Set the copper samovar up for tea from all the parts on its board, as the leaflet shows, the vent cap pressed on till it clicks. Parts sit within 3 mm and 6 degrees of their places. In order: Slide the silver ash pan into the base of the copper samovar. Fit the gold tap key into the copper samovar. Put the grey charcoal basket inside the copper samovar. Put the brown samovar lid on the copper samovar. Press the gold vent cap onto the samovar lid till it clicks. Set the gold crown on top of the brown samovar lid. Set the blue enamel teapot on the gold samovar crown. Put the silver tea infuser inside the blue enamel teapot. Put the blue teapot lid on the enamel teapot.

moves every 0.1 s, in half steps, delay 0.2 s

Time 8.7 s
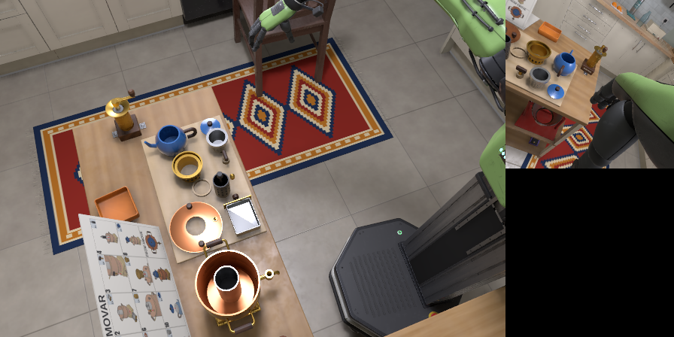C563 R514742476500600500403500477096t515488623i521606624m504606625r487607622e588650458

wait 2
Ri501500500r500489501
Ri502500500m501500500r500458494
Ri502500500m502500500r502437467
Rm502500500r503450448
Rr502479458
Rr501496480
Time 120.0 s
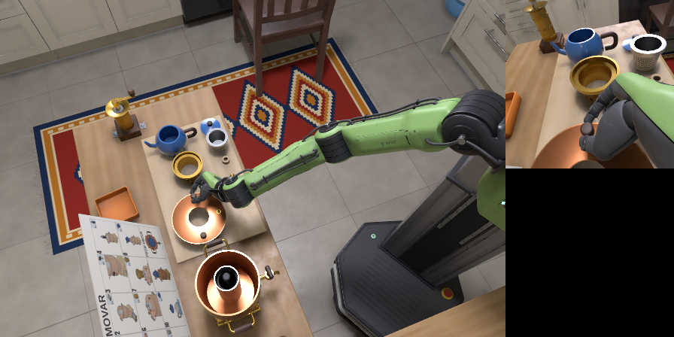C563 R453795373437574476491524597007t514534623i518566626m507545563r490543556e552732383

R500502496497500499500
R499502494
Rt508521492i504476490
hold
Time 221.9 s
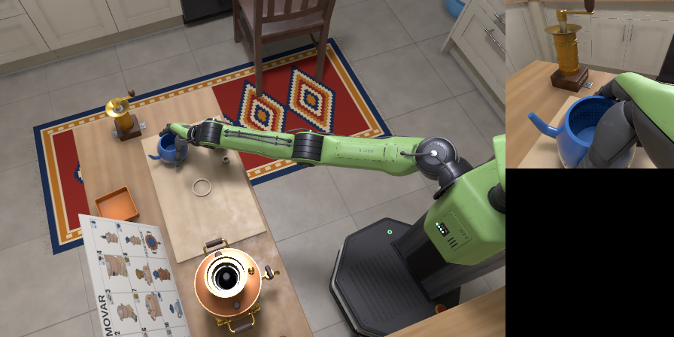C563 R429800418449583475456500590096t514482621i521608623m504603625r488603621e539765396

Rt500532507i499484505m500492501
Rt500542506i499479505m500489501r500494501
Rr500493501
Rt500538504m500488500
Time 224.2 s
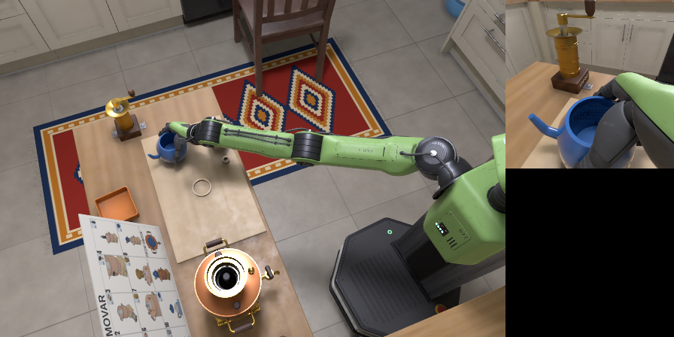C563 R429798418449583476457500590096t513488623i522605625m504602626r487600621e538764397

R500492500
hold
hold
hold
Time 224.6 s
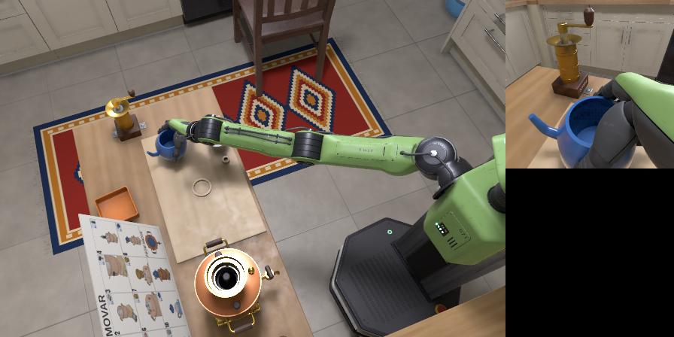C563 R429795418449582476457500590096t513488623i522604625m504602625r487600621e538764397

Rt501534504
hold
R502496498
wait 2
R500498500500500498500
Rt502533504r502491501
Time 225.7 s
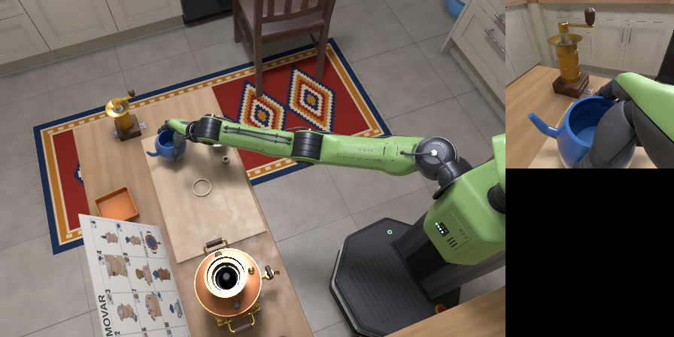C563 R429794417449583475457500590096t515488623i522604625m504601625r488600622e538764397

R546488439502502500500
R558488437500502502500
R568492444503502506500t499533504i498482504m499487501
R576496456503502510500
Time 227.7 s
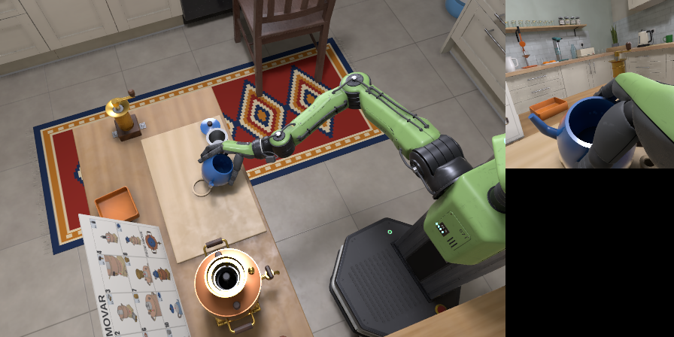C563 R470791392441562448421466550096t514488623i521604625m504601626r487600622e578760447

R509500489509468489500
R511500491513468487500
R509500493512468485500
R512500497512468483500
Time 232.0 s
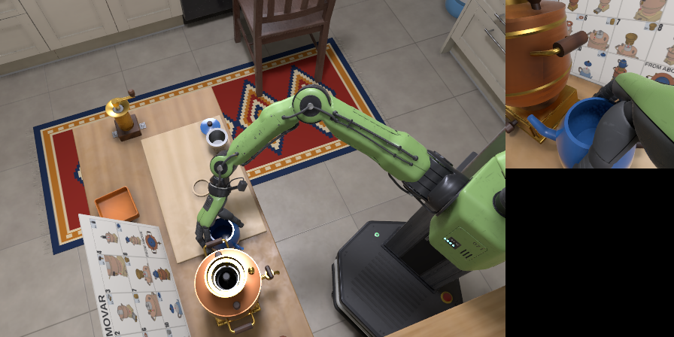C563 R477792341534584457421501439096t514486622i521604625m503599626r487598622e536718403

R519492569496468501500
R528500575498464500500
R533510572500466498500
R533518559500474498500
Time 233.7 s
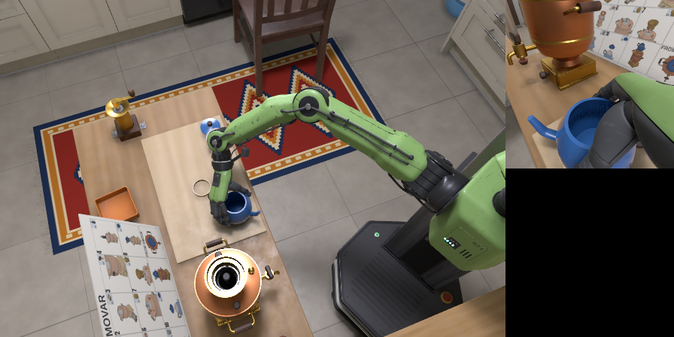C563 R486799364546582466444498417096t514486622i521604625m503599626r487598623e538728410

R500502500t500525505i499489503m501493500r502495501
Rt500508502i499497501m500498500r501499500
Rt500499499i500501499m500501500r500501500
Rt499498498i500503499m500502500r500502500
Rt499496498i500503499m500503501r500503500
Rt499496498i500506498m500504500r500504500
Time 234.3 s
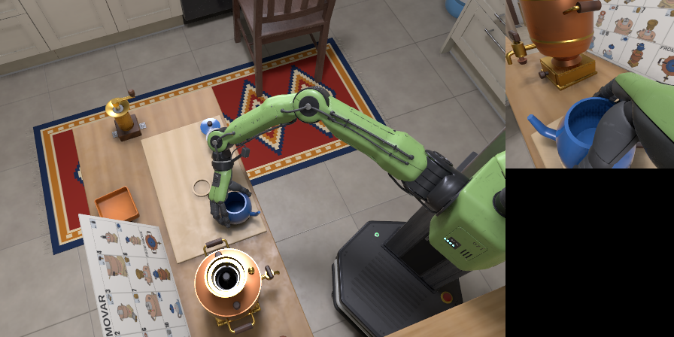C563 R486800364546582467444498417096t515485621i521605624m504601626r487599623e538728410

Rt500492496i500513492m500512494r500515494
Rt503491495i500513493m500516491r500518491
Rt500494497i500511493m500514492
Rt499498498i500503497r500507495
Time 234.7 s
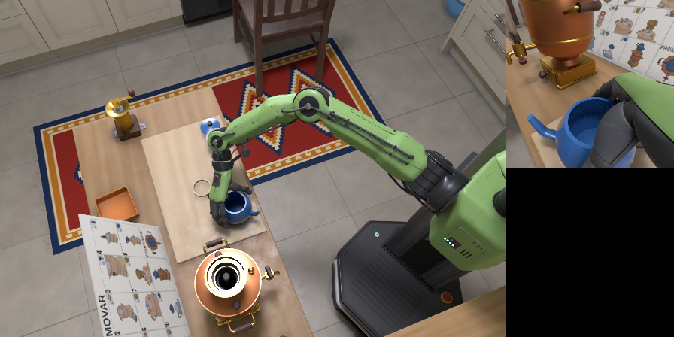C563 R486800364546582467444498417096t514478618i521614620m503609623r487610620e538729410

Rt499500499
Rm501501499
R500496500
R496486501
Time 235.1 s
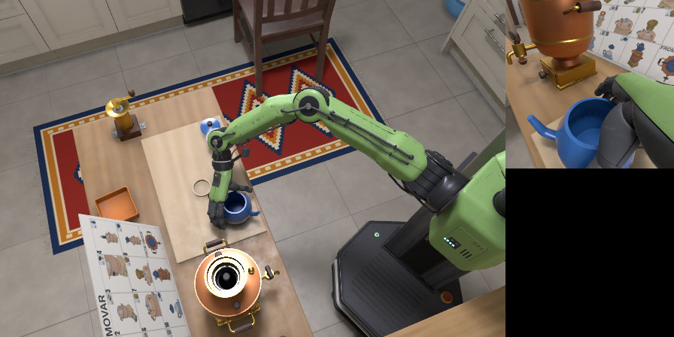C563 R486800364546582467444498417096t514474615i521619616m503620617r487620613e538729410

R493474505500498500500
R488460510500496498500
R486452511
R486452509500498500500
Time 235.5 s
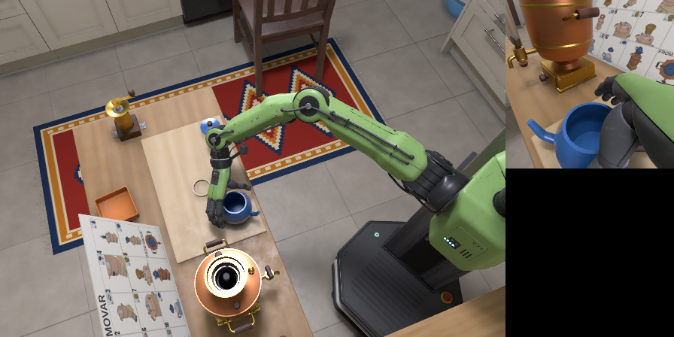C563 R485796365546582467445498417096t515474615i521619616m504621617r487620613e538728409

R488460508
R493476505
hold
hold
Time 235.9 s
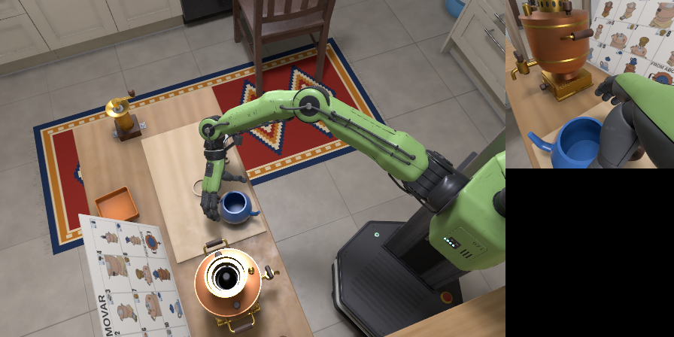C563 R482787367547582468446498416096t515474615i521619616m504621617r487620613e537725407

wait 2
R496498491500506500500t500498499i500502499m500501499r500502499
R487496481498512500500
R478492467498522500500i500501499
R470492457496530499500
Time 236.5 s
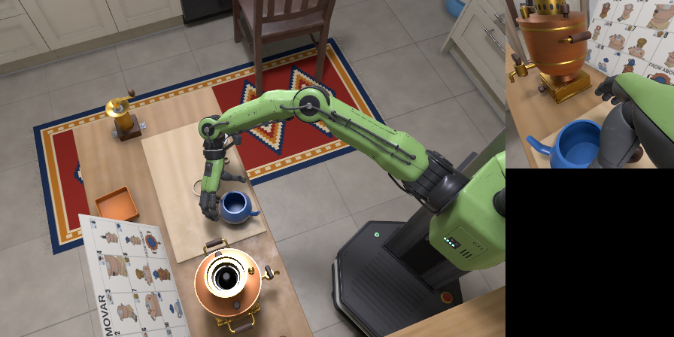C563 R481787365546582466443498418096t515473614i521620615m504621616r487621612e537724407

R465490450496534499500
R465490448494536499500
R467490451492536498500
R468494453490538498500
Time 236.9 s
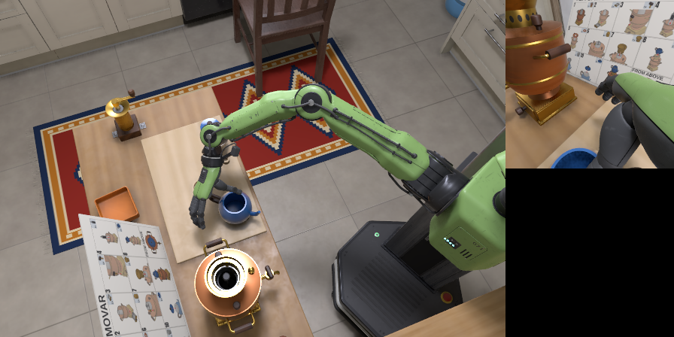C563 R475785356539581455427497431096t515472614i521621614m504622616r487622612e538723408

R470496457490538500500
R473498460490536500500
R477500463488536500500
R480502466487536502500
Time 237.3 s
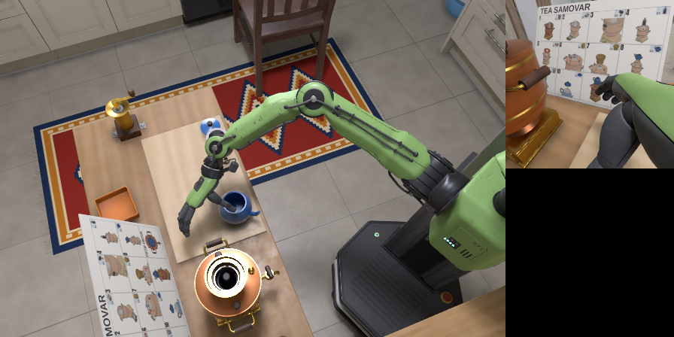C563 R468783346526577441412494453096t515472614i521621614m504622616r487622612e539722409

R483502470487536502500
R487502475487534502500
R490504478487536504500
R493504482487536504500
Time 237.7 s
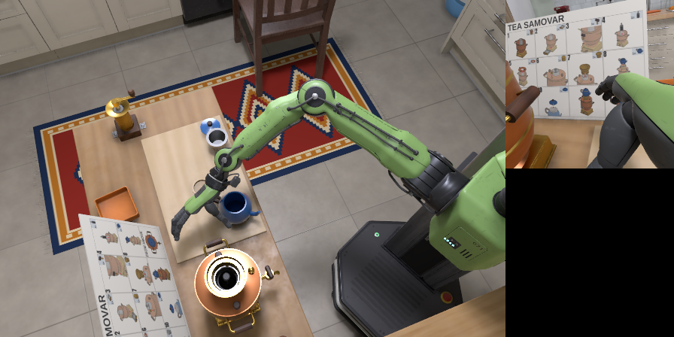C563 R463783340511572432404491475096t515472614i521621614m504622616r487622612e540724411

R499504485487536504500
R502504490487534506500
R505504495491530504500
R506502499495524503500
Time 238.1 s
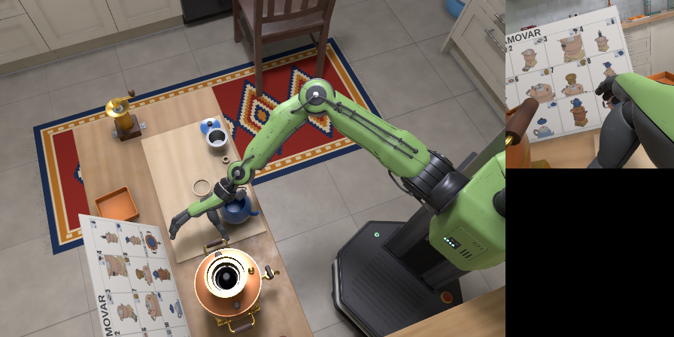C563 R461784335488564424401487505096t515472614i521621614m504622616r487622612e542727414

R506502499495520503500
R508502502495520503500
R513502505495526503500
R520502510495534503500
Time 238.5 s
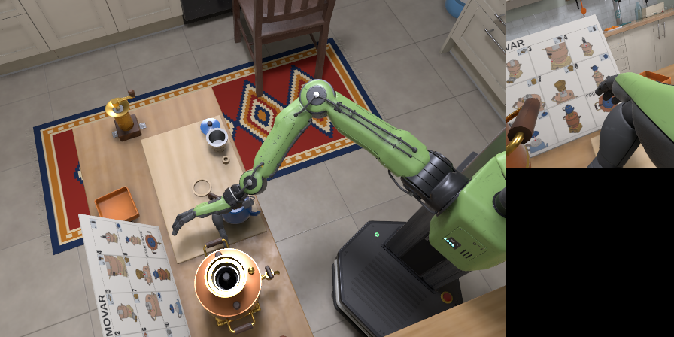C563 R462785335473560425404485522096t515472614i521621614m504622616r487622612e543731416

R528502516495536505500
R532500523495536505500
R535498527495536505500
R541498532495536505500e505516507
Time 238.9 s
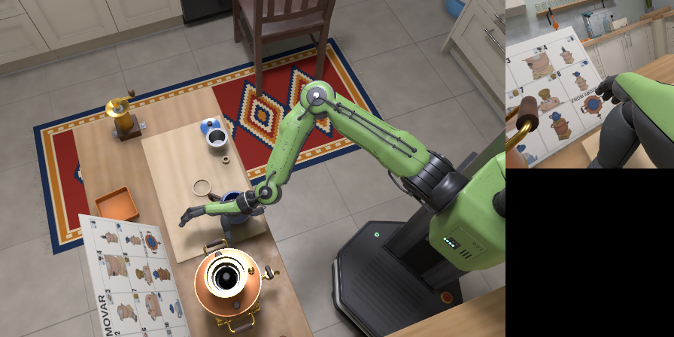C563 R465785338454556431412483545096t515472614i521621614m504622616r487622612e543733417

R546496537497536504500e510536512
R549496542499536504500e512536513
R552496547499538504500e509528508
R555496550501538504500e507522505
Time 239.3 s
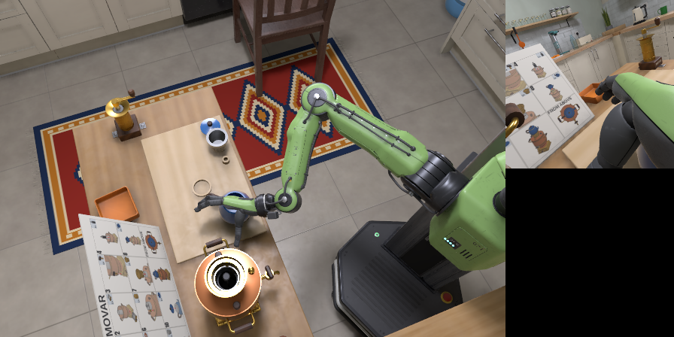C563 R473784345436553445428483567096t515472614i521621614m504622616r487622612e545739419

R557494552501538504500
R559492554502538502500
R556494556500538502500
R550500555496536499500
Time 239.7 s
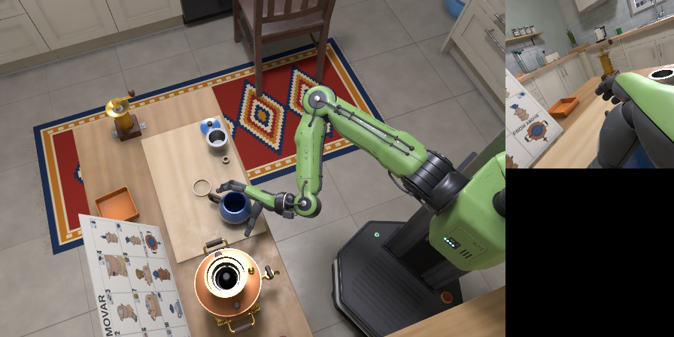C563 R485783356422551464449481584096t515472614i521621614m504622616r487622612e547744421

R529512540493532495500
R504522523488524489500
R488526508488516487500
R486524499492508488500
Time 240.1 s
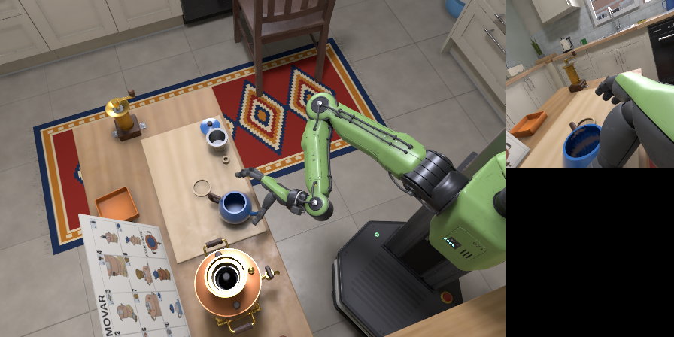C563 R493784366416552482470485594096t515472614i521621614m504622616r487622612e550755422

R490514498497504493500
R496504499
hold
hold
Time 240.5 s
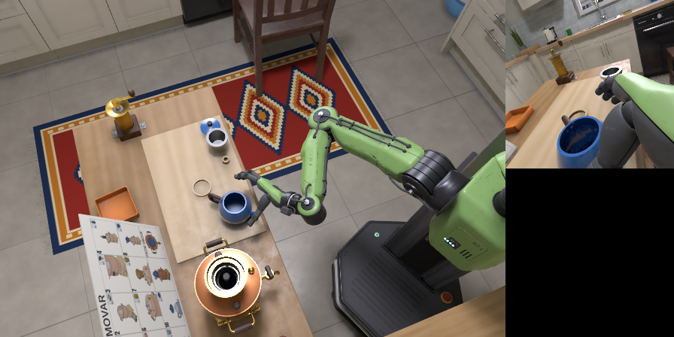C563 R490788367419556484475492596096t515472614i521621614m504622616r487622612e554769420

R490512498497502495500
R480526496494506489500
R471538494492506486500
R467544493492506486500
R472540497494502491500
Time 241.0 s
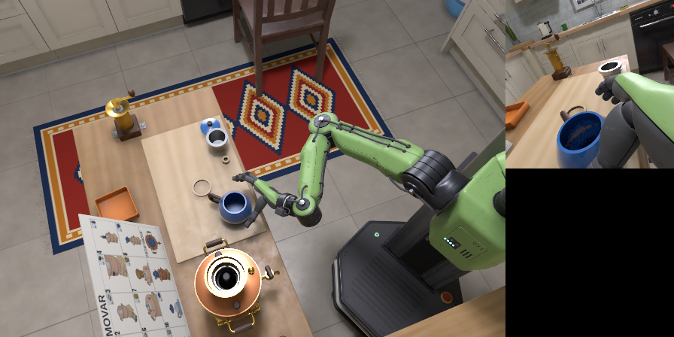C563 R488792366422560485477495597096t515472614i521621614m504622616r487622612e554774417

R480530496497496495500
R490516498
R498506500
hold
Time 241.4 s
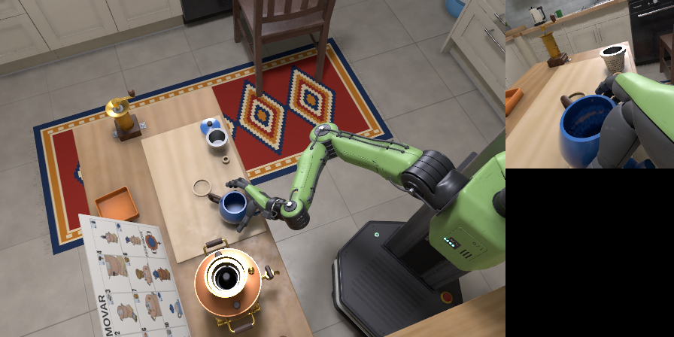C563 R483800365425564483477500597096t515472614i521621614m504622616r487622612e556782413

Rt500504502i500496503m500496503r500496503
Rt500505503m500495503r500495504
Ri500495504m500495504r500495504
Ri500495503m500495503r500495503
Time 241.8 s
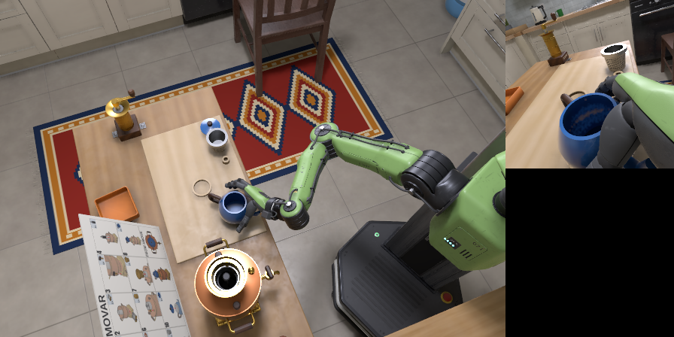C563 R483800365425564482477500597096t515473614i521620615m504621616r487621612e556782413

Rt500502501i500495503m500495503r500494503
Rt500502501i500494503m500495503r500494503
Rt500503502i500496503m500495503r500495503
Rt500503502i500496503m500495503r500496503
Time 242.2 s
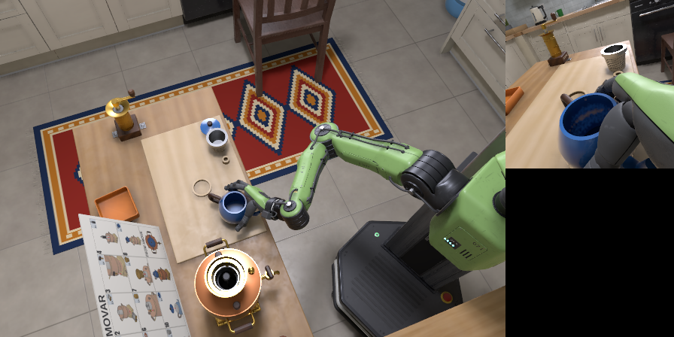C563 R483800365425564482477500597096t515478617i521613620m504613621r487613618e556782413

Rt500503502i500495503m500495502r500496502
Rt500505503i500497502m500495502r500495501
Rt500505503m500495501r500495501
Rt500506503m500494500r500494500
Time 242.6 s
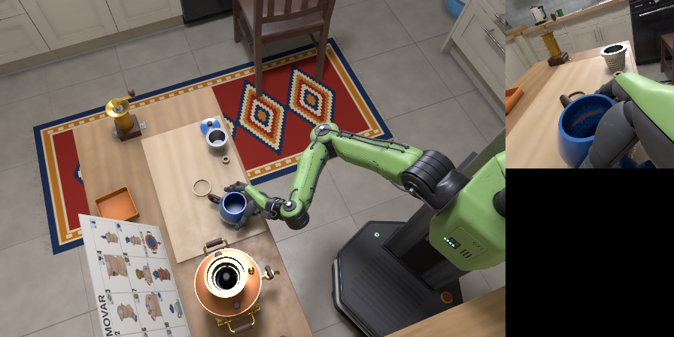C563 R483800365425564482477500597096t515482620i522609623m504607625r487608621e556782413

Rt500501500r500494500
Rt501510503i499495502m500499500r500497500
Rt500524506i499487504m500496501r500499500
Rt500536506i499480505m500491501
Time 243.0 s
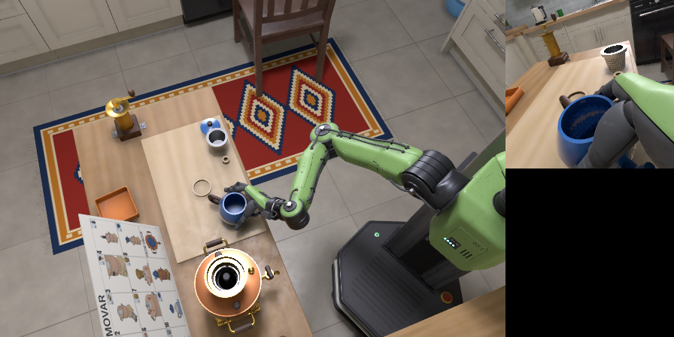C563 R483800365425564482477500597096t515482621i522608623m504603625r487600621e556782413

Rt500538505i499477505m500488501
Rm500487501r500494501
Rt499535504
hold
Rr501495501
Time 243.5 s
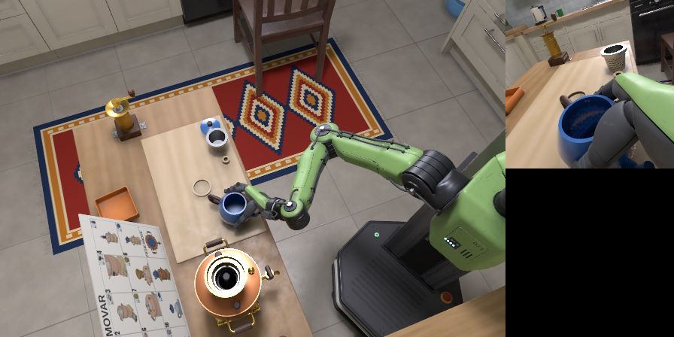C563 R483799365425564482477500597096t516488623i522605624m504603626r487599622e556782413

hold
hold
hold
Rt498535504r501494501
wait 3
R498496502
R498490500500502500500t497534504
R500484500500504500500
R502480500500504502500
R502476498
R500476500502502502500t501533504i498482504m501486501
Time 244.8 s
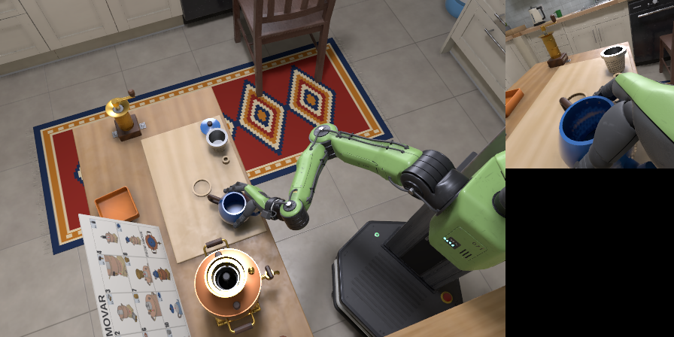C563 R482798365425564483478500598096t513489623i522603625m504603626r487600622e555782412

R500482500
hold
hold
Rt502533504m501487500
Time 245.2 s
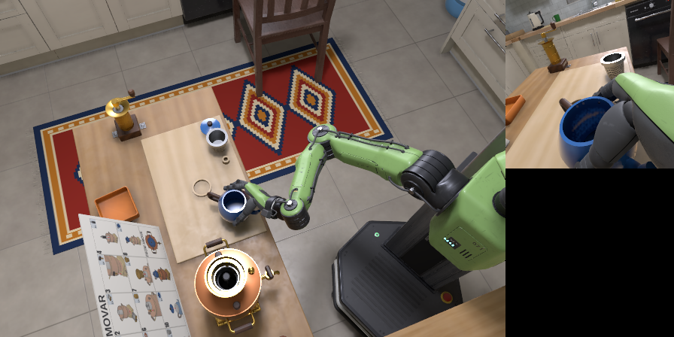C563 R482794365424563485480499598096t512489623i522604625m504602626r487600622e554781412

hold
R491498496499494504500
R479494492500488508500
R466492487500480510500t503533504i497483503
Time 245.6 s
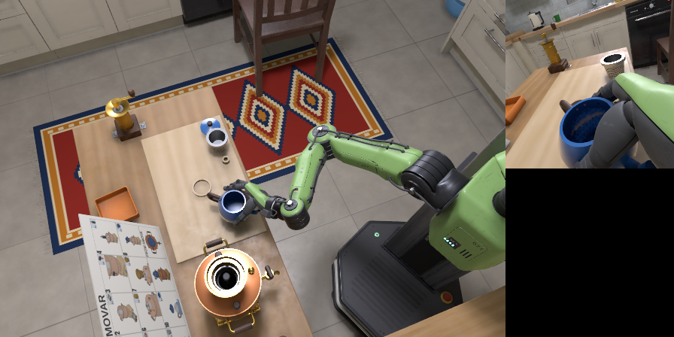C563 R482794365424563485480499598096t513489623i522603625m504602626r486600622e554781412

R455490481500474512500
R450492476499468514500
R450492474499464514500
R452494472500464512500
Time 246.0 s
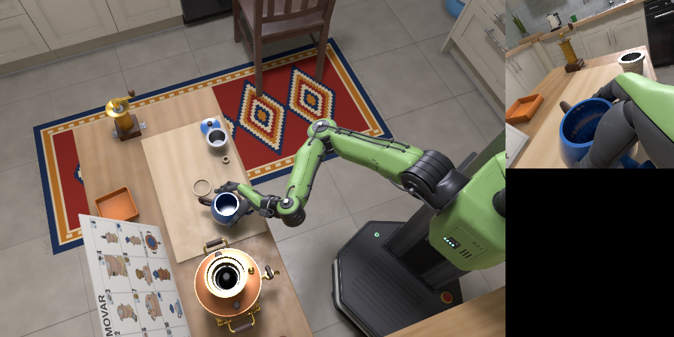C563 R476792362422558475468497595096t513489623i522603625m504601626r486599622e553776415

R454496473500462510500
R458498473500462508500
R462496474501460506500
R466494475501460504500t502533504i496484503m501489500r503494501
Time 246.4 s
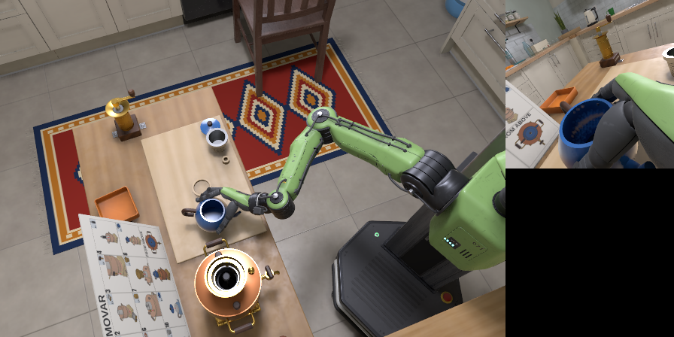C563 R465791356426551455445493583096t514489623i522602625m504600626r486599622e552767419

R468492475502460502500
R472488476500462500500
R476484479500462500500
R481482482500468500500
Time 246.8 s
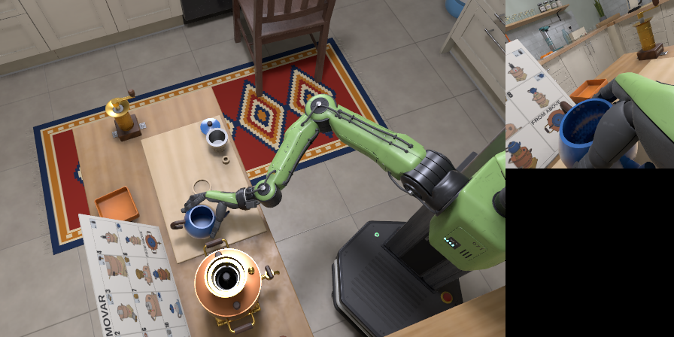C563 R458790350440549437424490564096t514488623i521602625m504600626r486599622e549755421

R486482487500474500500
R490482490500478498500
R492482490502478498500
R492472488505478497500
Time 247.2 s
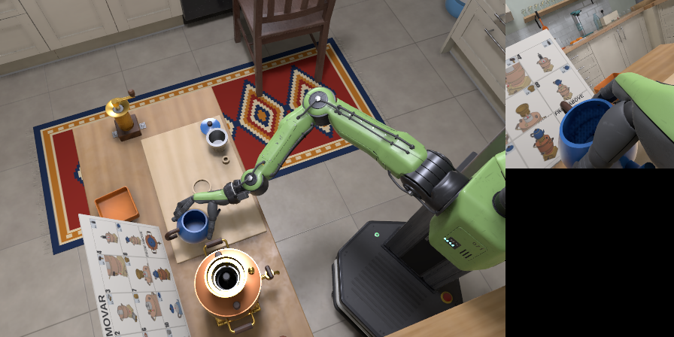C563 R455788346455549425412491547096t515488623i521602625m504600626r487599622e547746421

R491460484507476495500
R492448480507470497500
R495442483502464498500
R498434487503460496500t500532504i498485503m501490501r503495500
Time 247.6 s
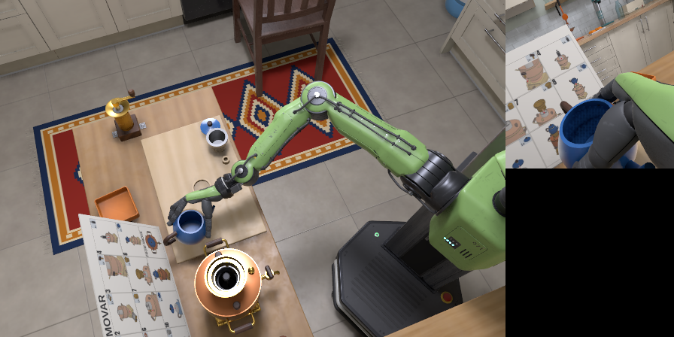C563 R453782343471552419405492529096t515488623i521602625m504600626r487599622e544735418

R504426491503460496500
R512416490505462497500
R518408493505462497500
R525402497507462497500
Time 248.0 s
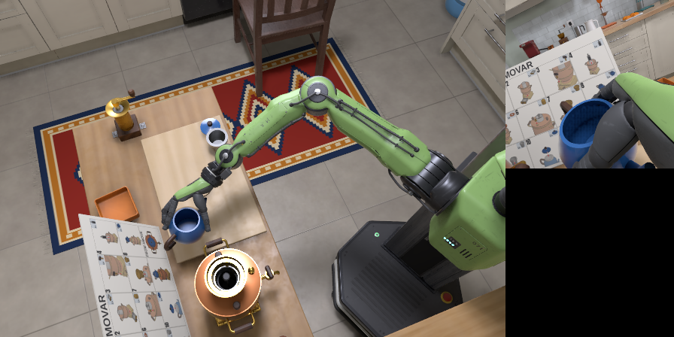C563 R453769340495554416400494502096t514488623i521602625m504600626r487599622e542724413

R531402500507464497500r502493501
R534398503509466498500
R540400506508468500500
R541406508508472500500
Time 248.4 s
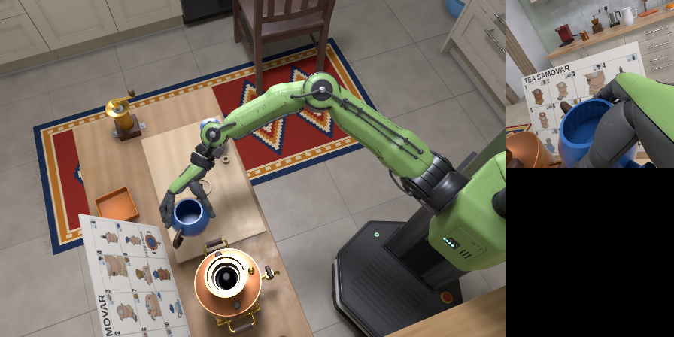C563 R459750340519558420403497475096t514488623i521602625m504600626r487599622e541713408

R541414510508474500500
R535432509506480499500
R527452507504486499500
R513476505
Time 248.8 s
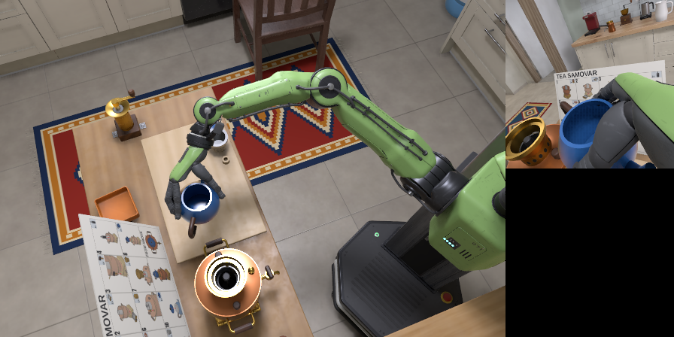C563 R467731342535562430411500455096t514488623i521602625m504600626r487599622e543703404

R506492501
hold
hold
hold
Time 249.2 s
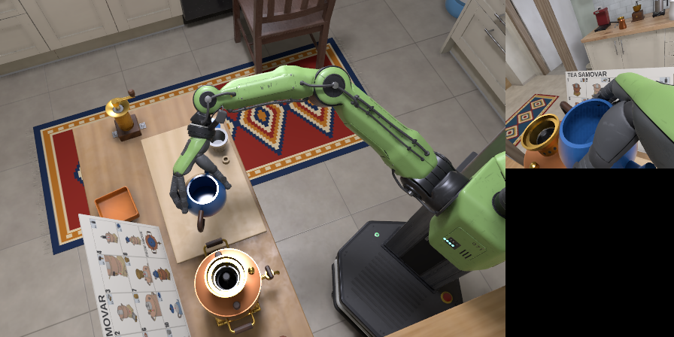C563 R471724343539563433413501450096t514488623i521602625m504600626r487599622e544700402

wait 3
B500500505
B500500518
R503498496 B500500537
R502498492502498500500t500531504i498486503m501489500 B500500553
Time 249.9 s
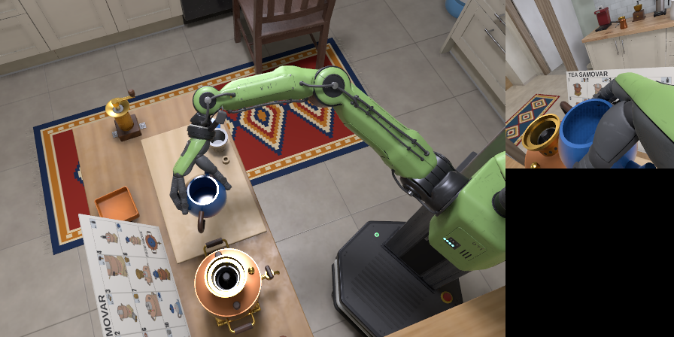C563 R471725341540563433414501449096t514488623i521602625m504600626r487599622e544701402

B500500562
B500500563
B500500556
B500500543
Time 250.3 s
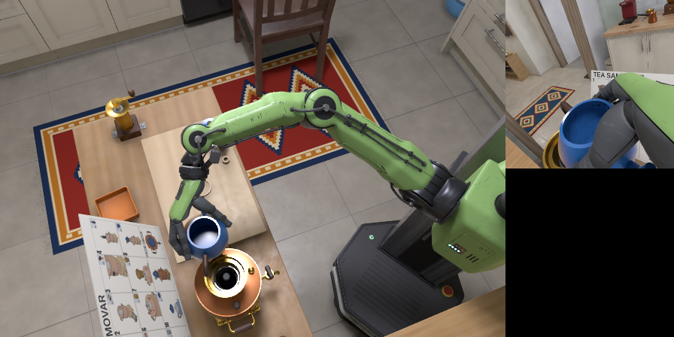C563 R474725313550564441423501436096t514488623i521601626m504600626r487599622e537700387

B500500525
R500498504
R499498506
Ri499488502r501493501
